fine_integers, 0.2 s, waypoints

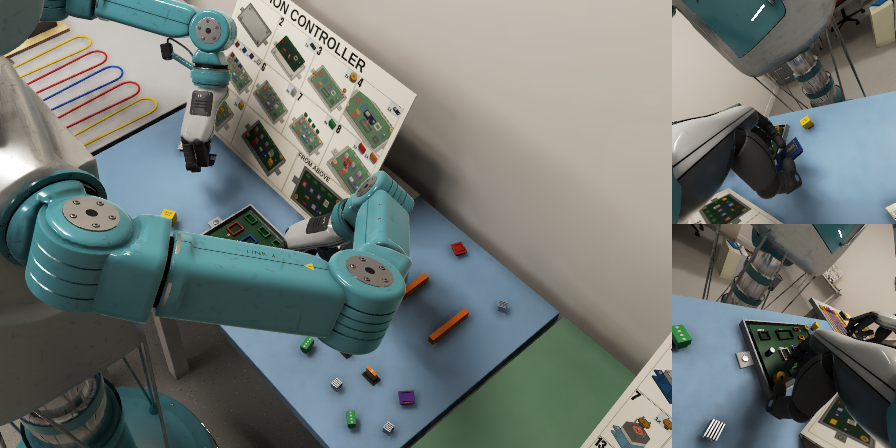R 402 -167 822, -2 2 -100, -56 83 3, 13, tips 17 27 106, 18 66 108, 7 43 74. L 386 95 880, -2 -1 -100, 75 67 -3, 10, tips 17 -28 107, 18 -62 108, 6 -44 68. Base. Camera -85 -778 1917, 42 47 -78, 76 -65 1
40227,-16742,82219,9191,-29934,-433,1297,1691,2696,10572,1750,6640,10802,656,4345,7429,38606,9534,87984,-12791,-28543,342,989,1727,-2798,10680,1801,-6207,10848,649,-4368,6818,0,0,0

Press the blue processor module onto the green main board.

40231,-16747,82070,9131,-29978,-374,699,1791,3096,10672,1850,6140,10802,656,4348,7442,38604,9533,87989,-12791,-28544,341,0,1635,-2991,10515,1883,-5675,10571,646,-4370,6877,8,10,3
